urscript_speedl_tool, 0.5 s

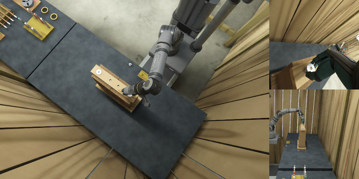R -23 951 161, 0 100 0, -99 0 12, 22, tips 13 19 104, 18 55 106, 4 54 105. Base. Camera 1296, 0 98 19, 100 0 0

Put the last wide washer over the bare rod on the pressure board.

speedl(in_tool([0.000, 0.001, 0.006, 0.00, 0.00, 0.00]), a=5)
rq_move(232)
set_thumb([0.000, 0.000, 0.000])
set_index([0.000, 0.000, 0.000])
set_middle([0.000, 0.000, 0.000])
set_base([0.000, 0.000, 0.000])
